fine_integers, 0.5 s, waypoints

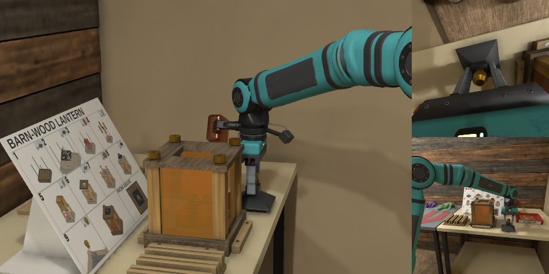R 622 -433 52, 0 0 -100, -16 99 0, 41. Camera 160 847 518, 40 -88 -24, -91 -41 -2
62159,-43317,5247,2584,-31307,12,4085

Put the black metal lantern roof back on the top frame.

62216,-43322,7873,2582,-31318,28,2001
